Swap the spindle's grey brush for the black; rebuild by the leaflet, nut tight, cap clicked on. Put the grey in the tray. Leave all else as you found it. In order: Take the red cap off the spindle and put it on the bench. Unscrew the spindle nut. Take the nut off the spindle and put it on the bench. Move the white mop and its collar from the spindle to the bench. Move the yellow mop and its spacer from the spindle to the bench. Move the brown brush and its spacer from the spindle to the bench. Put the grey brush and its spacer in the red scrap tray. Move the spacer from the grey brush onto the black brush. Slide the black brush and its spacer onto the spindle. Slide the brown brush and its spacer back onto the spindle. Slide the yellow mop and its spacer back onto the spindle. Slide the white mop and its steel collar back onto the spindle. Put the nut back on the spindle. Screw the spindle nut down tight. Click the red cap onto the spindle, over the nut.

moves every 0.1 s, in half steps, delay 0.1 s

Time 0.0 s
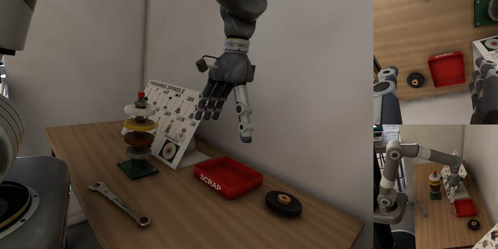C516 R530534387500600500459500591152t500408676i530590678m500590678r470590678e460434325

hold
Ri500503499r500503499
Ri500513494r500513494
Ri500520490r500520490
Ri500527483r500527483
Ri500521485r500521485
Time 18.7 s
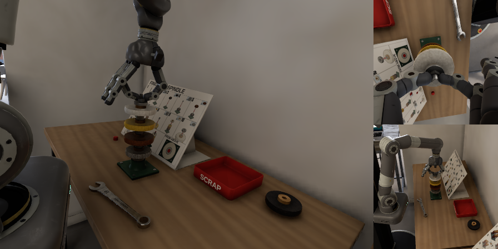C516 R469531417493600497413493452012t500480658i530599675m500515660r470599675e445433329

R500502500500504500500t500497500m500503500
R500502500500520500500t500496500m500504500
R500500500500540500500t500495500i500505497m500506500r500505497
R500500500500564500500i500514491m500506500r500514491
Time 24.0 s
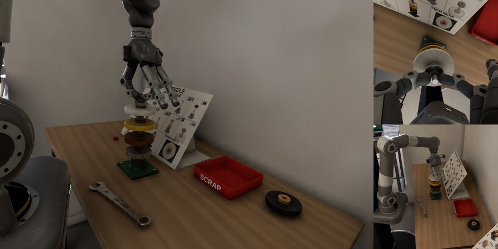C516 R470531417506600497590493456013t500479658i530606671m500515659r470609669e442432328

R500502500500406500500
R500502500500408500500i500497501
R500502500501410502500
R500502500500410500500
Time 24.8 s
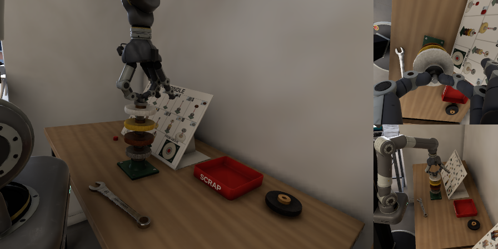C516 R470530418504600506555493583013t500479658i530599674m500515659r470611669e441431323

R500502500498414501500
R499502498500416500500
R499502498500416500500
R500502500500414500500
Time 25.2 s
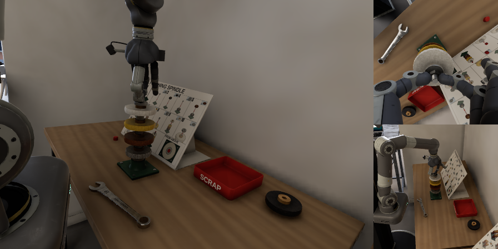C516 R469530418500600507491493599013t500479658i530599674m500515660r470611669e441431323

R500502500498414501500
R500502500498414501500
R502502499500412500500
R501502497500412500500
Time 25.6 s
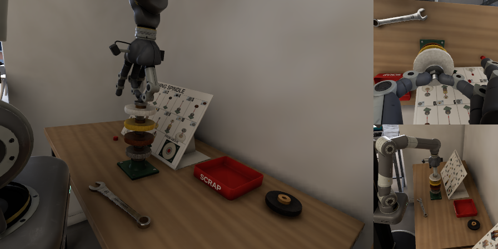C516 R469530418495600505431493572013t500479658i530599674m500515660r470611669e442432325

R502502499500412500500
R502504499500410500500
R502504499500408500500
R500502500498412501500
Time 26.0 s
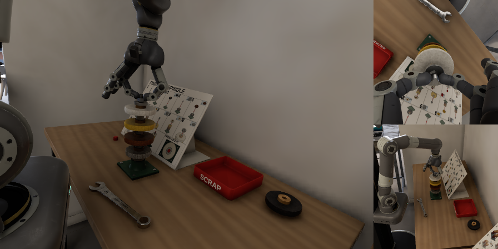C516 R469530418493600501401493511013t500479658i530599674m500515660r470611669e444432327

R500502500498426501500e499502513
R500504500500444500500
R500504500500470500500
R500502500500492500500
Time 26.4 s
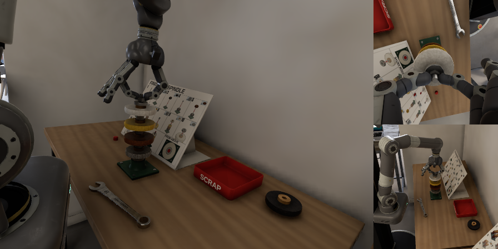C516 R469530417494600497411493455012t500479658i530599674m500515660r470611669e444433329

hold
hold
R500502500500504500500t500503499m500495498
R500502500500510500500t500501499m500498499
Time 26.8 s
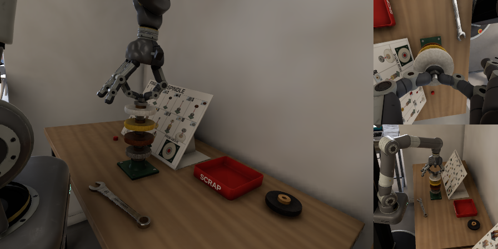C516 R469530417494600497413493451012t500479658i530599674m500515660r470611669e444433329

R500502500500524500500t500499500m500501500
R500502500500542500500t500497500m500503500
R500502500500566500500t500496500m500504500
R500502500500586500500t500495500m500504500
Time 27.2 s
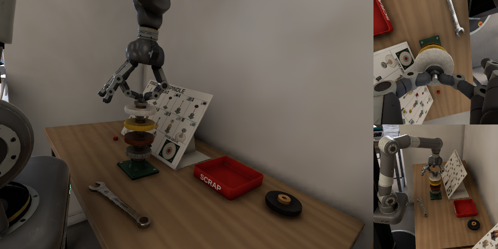C516 R469530417494600498406493468015t500478658i530599674m500516660r470611669e444432329

R501500502500592500500
R501498502500590500500t500499500
R501500502500590500500i500508496m500502500r500505497
R500500500500590500500t500501500i500517490r500507494
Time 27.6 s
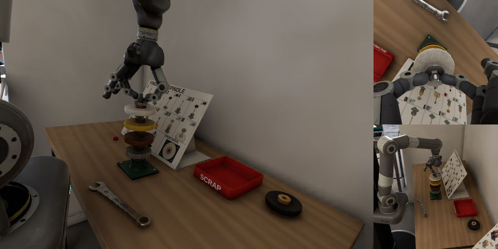C516 R469531418494600502406493535023t500474657i530599674m500520660r470611669e443432327

R500500500500588500500i500519488m500502500r500506495
R502500499501586502500i500515489r500505496
R502500499502586499500i500509493r500506495
R500498500500586500500i500506495r500505496
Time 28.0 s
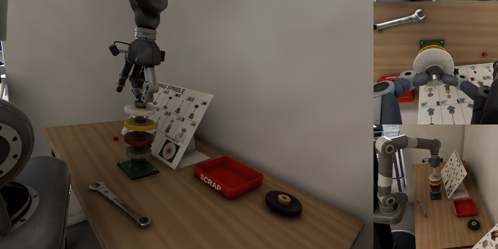C516 R469531418496600506450493586024t500475657i530618662m500522660r470613667e442432325

R500498500500584500500r500512490
R502500499500584500500
R500500500500586500500i500501499r500508493
R500500500500586500500
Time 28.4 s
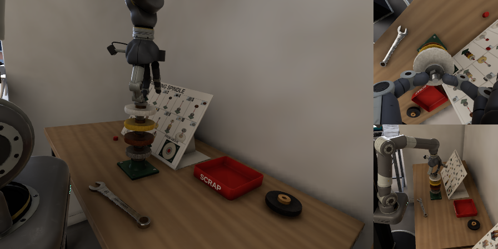C516 R470531418501600507514493599024t500475657i530624658m500522660r470622660e441431323

R502500499500586500500
R501500497500588500500
R500500500500590500500
R500500500500590500500
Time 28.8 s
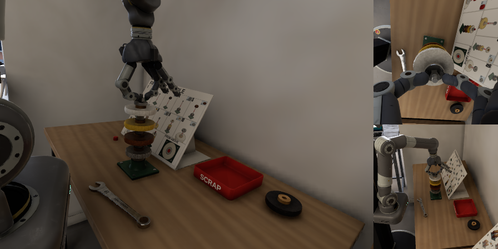C516 R470530418505600504573494568024t500475657i530625657m500522660r470624657e441431324

R501500497500590500500
R499500498500590500500
R500500500500592500500
R500500500499594498500
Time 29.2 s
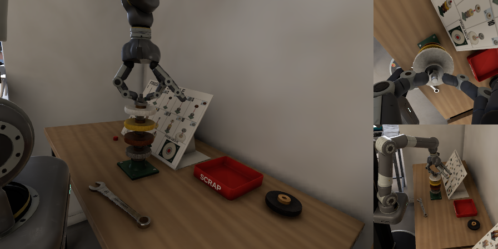C516 R470530417506600500600494503024t500475657i530625657m500522660r470624657e441432326

R499500498499596498500
R499500498500598500500
R499500498500598500500
R500500500500600500500
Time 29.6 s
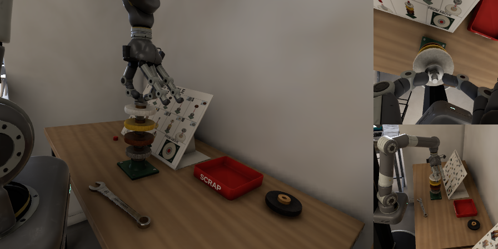C516 R470530417505600495575493434024t500475657i530625657m500522660r470624657e442432329

R497500499500598500500
R498500501500582500500
R500500500500560500500
R500500500500532500500
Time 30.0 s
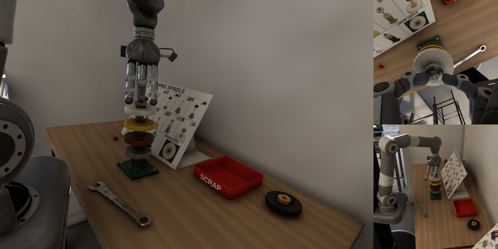C516 R469531417501600493512493401024t500475657i530625657m500522660r470624657e443433331

hold
hold
R500500500500510500500t500504500m500496500
R500500500500520500500t500505500
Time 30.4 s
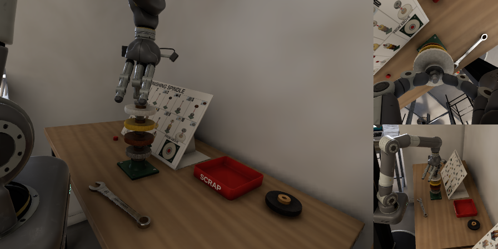C516 R469531417500600493498493400024t500475657i530625657m500522660r470624657e443433331

R499500498500514500500m500495500
Rt500504500m500495500
Rt500498500m500495500
Rt500498500m500495500
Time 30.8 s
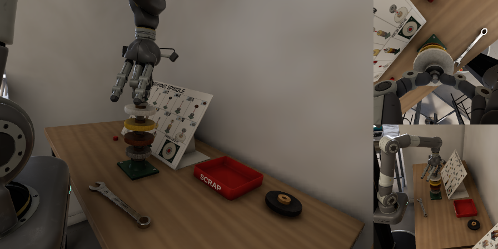C516 R469531417499600493488493401015t500479658i530625657m500517660r470624657e443433331

Rt500501499i500499501m500498499
R500500500500496500500t500505498i500495505m500496497r500495504
R501500502500476500500t500507497i500493506m500493495r500493506
R503500501500454500500i500493506m500494496r500492506
R502500499500426500500t500503499i500492506m500496499r500492506
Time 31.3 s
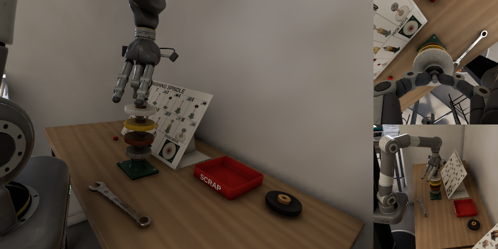C516 R469530417500600493496493400013t500479657i530621661m500515659r470620661e443433331

R502502499500404500500r500492506
R502502499500400500500r500493505
R502502499500400500500i500497502r500496503
R502502499500400500500
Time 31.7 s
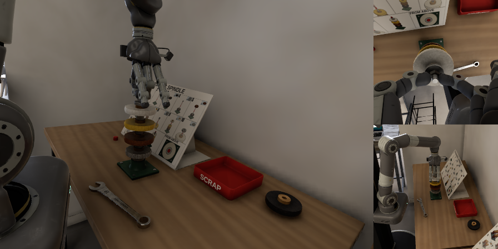C516 R470530417503600494551493414013t500479657i530613666m500515659r470612667e442433330

R500502500500400500500
R500502500500402500500
R500502500500404500500i500499501r500501499
R500502500500406500500
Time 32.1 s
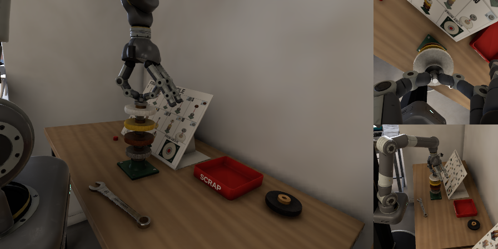C516 R470530418507600499598493484013t500479657i530611668m500515659r470609669e442432327

R500502500500408500500
R500502500500410500500i500501499
R500502500500412500500
R500502500499414503500
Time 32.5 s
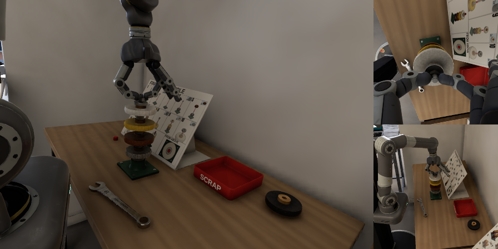C516 R470530418506600504584493553013t500479657i530611668m500515659r470610668e441431324

R500502500498414501500i500499500
R500502500500414500500
R500502500500414500500
R499502498500414500500
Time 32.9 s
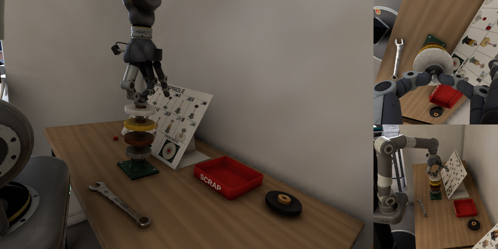C516 R469530418503600506540493592013t500479657i530611668m500515659r470610668e441431323

R499502498500412500500
R499502498500412500500
R500502500498414501500
R500502500498414501500
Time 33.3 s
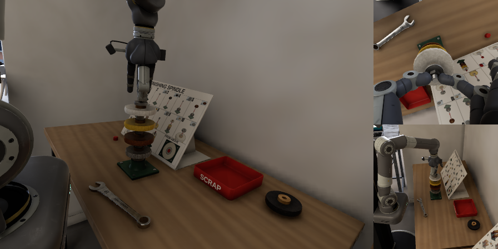C516 R469530418498600507465493593013t500479657i530610668m500515660r470610668e442431323

R499502498500414500500
R499502498500412500500
R499502498498410501500
R501504497498410501500e502504516
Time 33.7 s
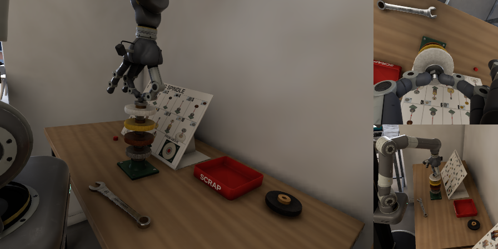C516 R469530418494600504414493550013t500479657i530610668m500515660r470610668e443432325

R501504497500408500500
R499502498500408500500
R501502497498420501500
R502502499498436501500
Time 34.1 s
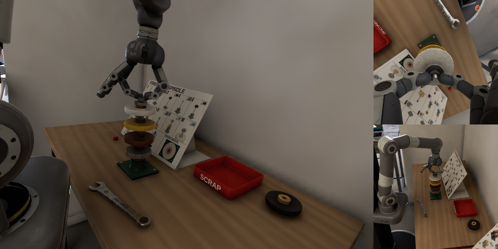C516 R469530417493600500401493490013t500479657i530610668m500515659r470610668e444432328

R500504500500462500500
R500504500500486500500
hold
R500502500500502500500
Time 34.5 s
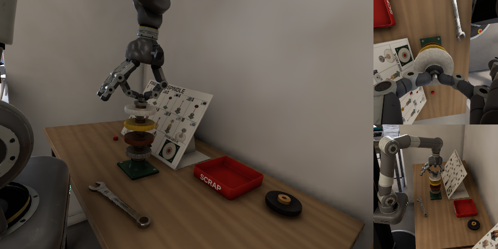C516 R469530417494600497413493451013t500479657i530610668m500515659r470610668e444433329

Rm500497499
R500502500500504500500t500501500m500499500
R500502500500508500500t500499500m500501500
R500502500500522500500t500498500m500502500
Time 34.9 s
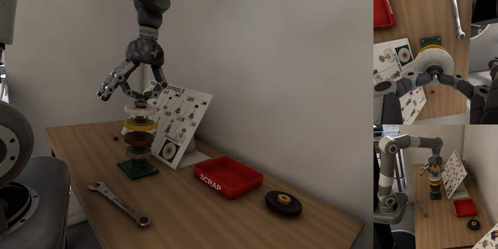C516 R469530417494600497413493452013t500479657i530610668m500515659r470610668e444433329

R500502500500538500500t500496500m500503500
R500502500500562500500t500496500m500504500
R500500500500582500500
R500500500500590500500t500499500
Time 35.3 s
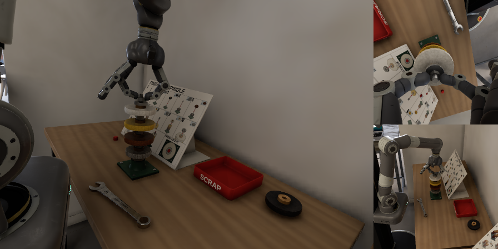C516 R469530417493600499402493480019t500476657i530610668m500518659r470610668e444433328

R501500502500590500500i500507495m500503500r500507495
R501498502500590500500i500510493r500510492
R500498500500590500500i500510493m500502501r500511492
R499500498500590500500i500508494r500508494
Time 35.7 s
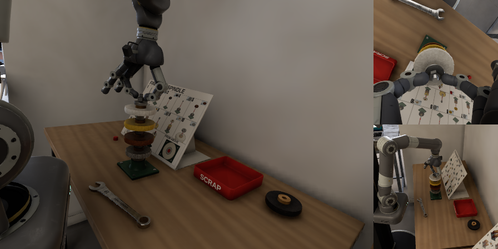C516 R469530418494600502408493539023t500475657i530614665m500521659r470614665e443432326

R502500499500588500500i500505496
R501500502500584500500r500501498
R500500500502584499500i500501499
R502500499502586499500r500502498
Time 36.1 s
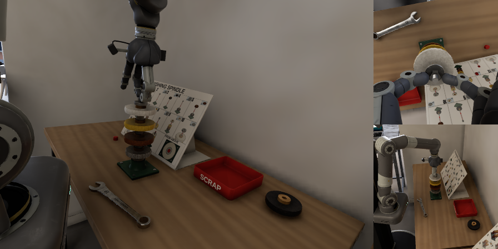C516 R469530418497600506462494592024t500475657i530624658m500522660r470624658e442432324

R502500499500586500500
R500500500500584500500
R500500500500584500500
R499500498500586500500
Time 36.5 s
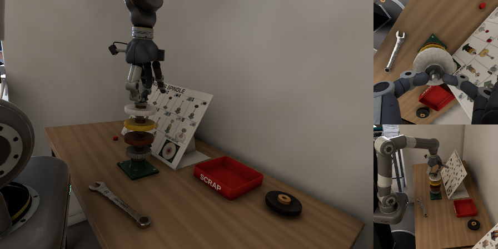C516 R470530418501600506520493598024t500475657i530624657m500522660r470622659e441431323

R500500500500588500500
R502500499500588500500
R502500499500588500500
R501500497500590500500
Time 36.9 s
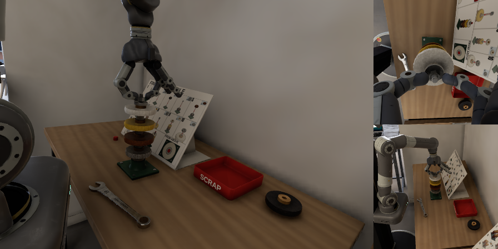C516 R470530418505600504582493557024t500475657i530624657m500522660r470623659e441432324

R499500498502592499500
R499500498502592499500
R500500500500594500500
R500500500498596501500
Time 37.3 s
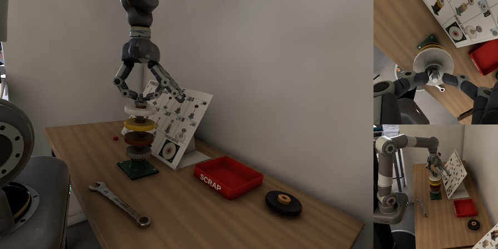C516 R470530417507600500599493489024t500475657i530624657m500522660r470623659e441432326

R499500498500598500500
R499498498500598500500
R499500498500598500500
R498502501500600500500
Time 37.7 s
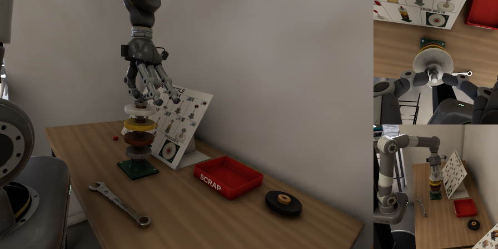C516 R470530417505600495571493430024t500475657i530624657m500522660r470623659e442433329

R498500501500586500500
R500500500500566500500
R500500500500538500500
hold
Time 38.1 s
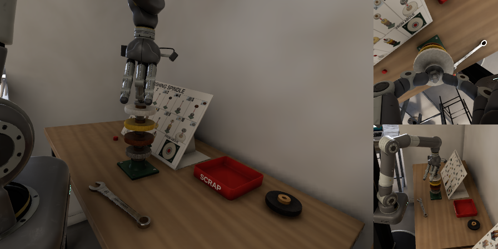C516 R469530417500600493503493400024t500475657i530624657m500522660r470623659e443433331

hold
R501500497500496500500t500502501m500497500r500502498
R502500499500494500500t500505501m500495500
R500498500m500495500
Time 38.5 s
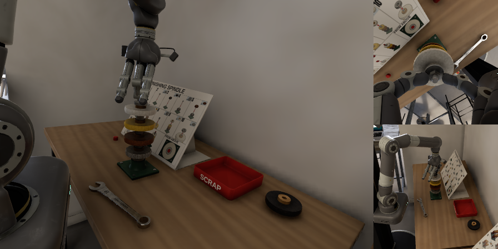C516 R469530417500600493499493400023t500475657i530624657m500522660r470623659e443433331

Rt500504500m500495500
Rt500499500m500495500
Rt500498499m500498500
Rt500502498i500499501m500497498r500502498
R500500500500496500500t500505497i500494505m500494496r500498501
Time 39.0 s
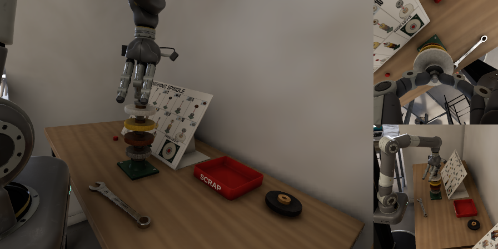C516 R469530417500600493501493400016t500477659i530624657m500516661r470622660e443433331

R500500500500480500500t500507497i500493506m500492495r500494505
R500500500500460500500i500492506r500493506
R502500499500432500500t500504499i500492506m500495499
R502502499500408500500i500492506m500495498
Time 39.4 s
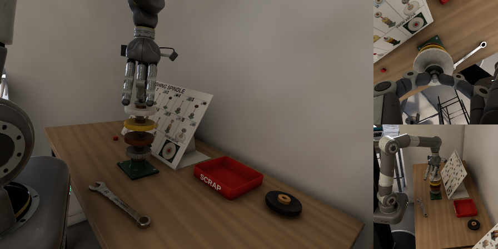C516 R469530417501600493512493401013t500479657i530619662m500515659r470615665e443433331

R502502499500398500500i500492505
R500502500500398500500i500493504r500499500
R500502500500400500500
R500502500500402500500i500495503r500498502
